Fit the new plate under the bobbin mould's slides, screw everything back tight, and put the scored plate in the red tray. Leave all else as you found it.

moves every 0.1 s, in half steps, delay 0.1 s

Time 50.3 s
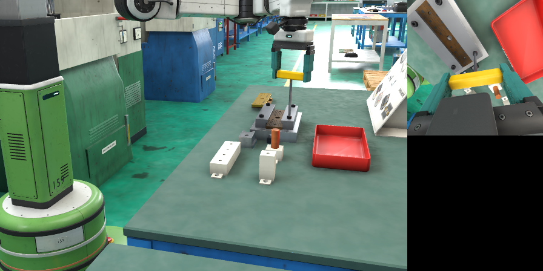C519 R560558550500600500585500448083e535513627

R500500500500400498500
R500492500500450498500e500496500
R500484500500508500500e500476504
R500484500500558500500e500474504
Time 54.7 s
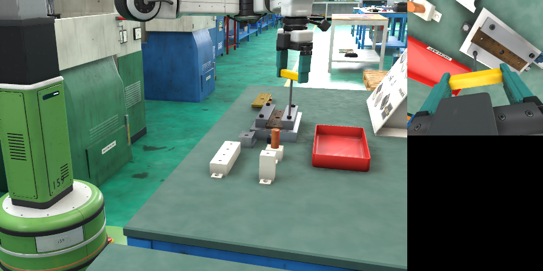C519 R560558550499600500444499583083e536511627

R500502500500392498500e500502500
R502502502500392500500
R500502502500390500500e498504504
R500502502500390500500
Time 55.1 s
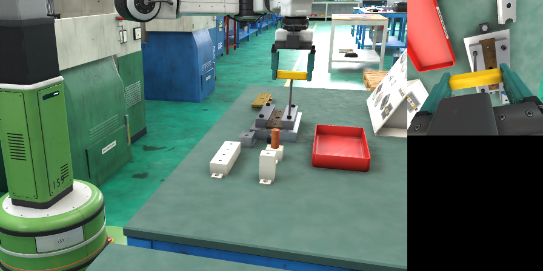C519 R560558550499600500401499516083e536511627

R500502502500392498500e498502504
R500502502500392500500
R500502500500390500500e500506500
R498502500500390500500
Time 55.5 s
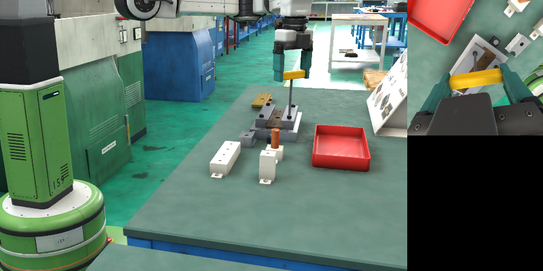C519 R560557550500600500421499439083e535511628

R498502500500392500500e500502500
R498502500500392500500
R498502500500390500500
R498502500500390500500e500506498
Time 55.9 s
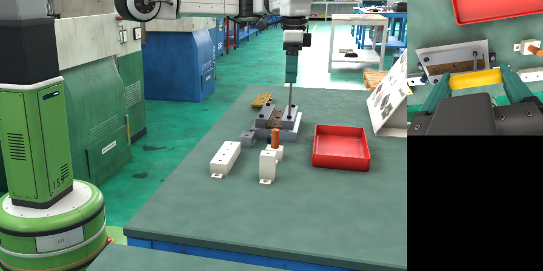C519 R560557550500600500490500400083e535512628

R498502500500392500500e500488502
R498502500500392500500
R498502500500392500500e500500500
R498502498500392500500
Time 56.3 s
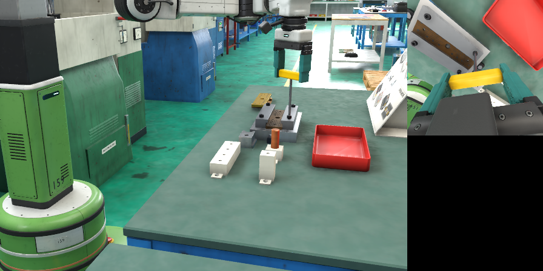C519 R560557550500600500558500418083e535511628

R500502498500390500500e500496502
R500502498498390500500e500486502
R500500500498402500500
R498492498500450500500e500506500
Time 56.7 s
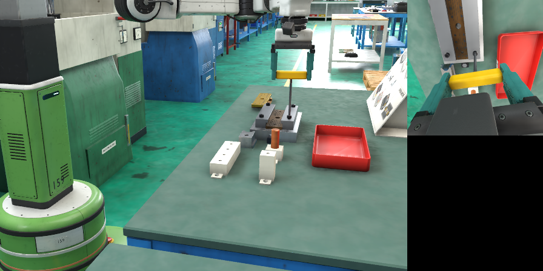C519 R560557550500600500600500495083e536510628

R500482500500506500500e502506494
R498482500500558500500e500500500
R498494502500592502500e500496500
R500500500500606500500
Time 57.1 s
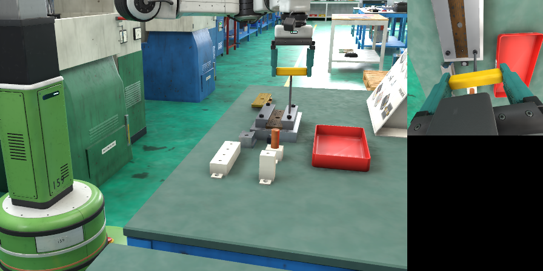C519 R560555550500600500598500480083e536511627

R500500502500608500500
R500498502500608500500e500494500
R500498502500608500500e500506498
R500498500500608500500
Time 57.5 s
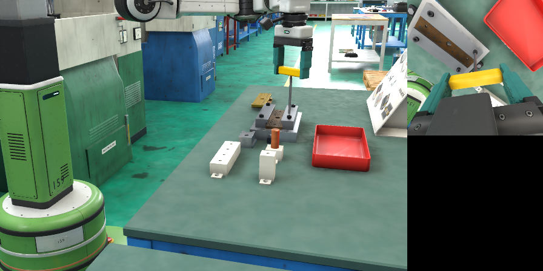C519 R560555550500600500553500415083e536510628

R500500500500608500500
R502500500500606500500e500490502
R502498500500606500500
R500498500500608500500
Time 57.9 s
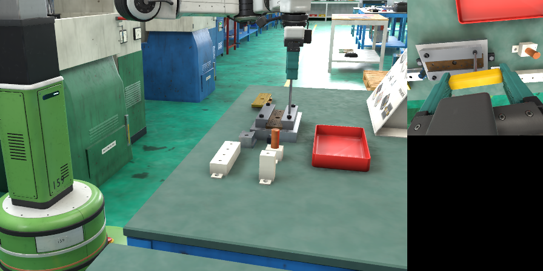C519 R560555550500600500477500403083e535511628

R500500500500608500500
R502500500502608500500e500494502
R502498500500608498500
R500498498500608500500e500490502
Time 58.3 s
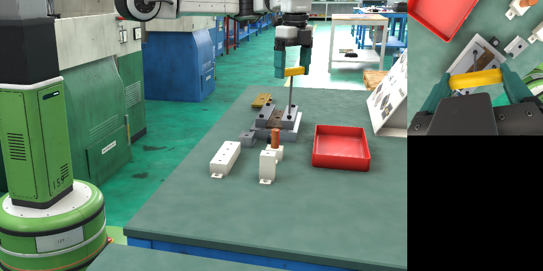C519 R560555550500600500419500441083e536511627

R500500500500608500500
R500498498500608500500
R500498498500608500500
R500498498500608500500
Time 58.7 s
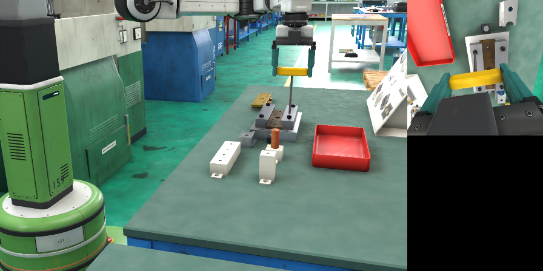C519 R560555550500600500404500528083e536510627

R500500500500608500500
R498500500500608498500
R498500498500608498500e500496500
R498498498500608500500
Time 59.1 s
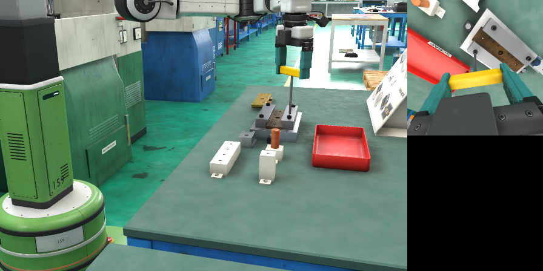C519 R560555549500600500454500589083e536511627

R498498500500608502500
R498500500500608500500e500494500
R498500500500600500500
R500498500500562500500
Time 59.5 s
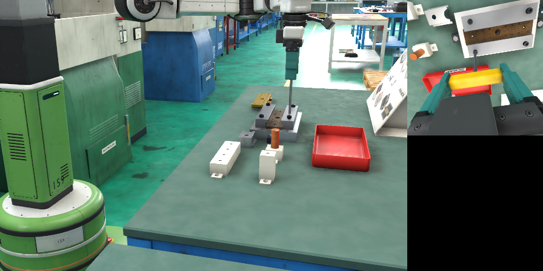C519 R560555549500600500523500597083e536510627

R500498500500522500500
hold
R500498500500500500500
hold
R500500500
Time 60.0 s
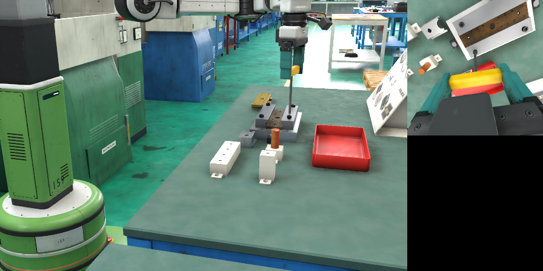C519 R560555549500600500549500587083e536510627

R500504500
R500508500
R500512500500492500500
R500512500500478500500
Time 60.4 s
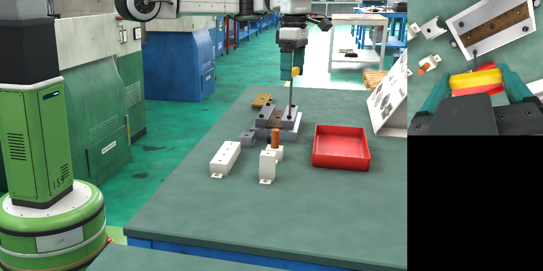C519 R560556549500600500549500587083e536511627

R500508498500444500500e500502500
R500502498500412498500e500500500
R500502500498396498500
R502502500498390498500
